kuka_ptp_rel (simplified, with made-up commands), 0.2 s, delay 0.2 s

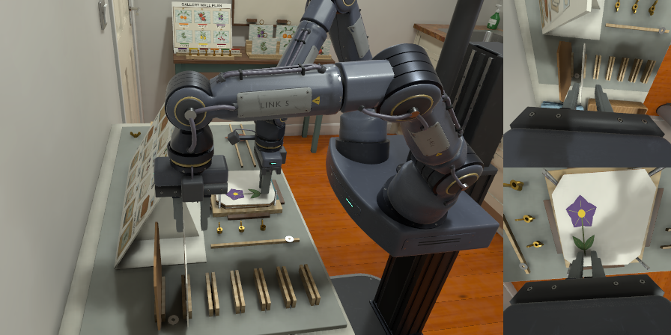R joints -42 46 -15 105 -10 41 40, 399 0 61, 0 0 -100, -2 -100 0, 14. L joints 8 44 11 53 -28 85 -88, 605 298 209, 0 0 -100, -100 2 0, 30. Torso joints 533. Base. Camera 635 825 656, -20 -82 -53, -98 19 7

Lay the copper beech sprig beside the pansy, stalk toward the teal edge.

R: PTP_REL {A1 3.54, A2 -6.92, A3 -1.77, A4 4.66, A5 -2.03, A6 0.73, A7 -4.59}
R: GRIP(18.2)
L: PTP_REL {A1 0.03, A2 0.02, A3 0.00, A4 -0.05, A5 0.01, A6 0.01, A7 -0.05}
